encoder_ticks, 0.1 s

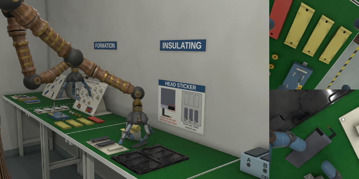R joints -35 51 91 45 -61 -63 -137, 744 -149 37, -1 0 -100, -50 87 0, 49, tips 0 -34 164, 146 0 157, 0 34 163, -146 0 157. L joints -38 10 75 112 -10 -115 49, 479 471 222, 0 0 -100, 0 -100 0, 195, tips 0 110 179, 110 0 179, 0 -110 179, -110 0 179. Torso joints 633. Camera 168 -1693 591, 34 93 -15, 94 -34 0
1653,2629,3084,2555,1352,1331,488,49,0,-34,164,146,0,157,0,34,163,-146,0,157,1613,2157,2898,3328,1933,744,2610,195,0,110,179,110,0,179,0,-110,179,-110,0,179,633

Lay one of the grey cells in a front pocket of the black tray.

1688,2619,3066,2492,1340,1356,525,49,0,-35,164,146,0,158,0,35,164,-147,0,158,1613,2157,2898,3328,1933,745,2611,195,0,110,179,110,0,179,0,-110,179,-110,0,179,633
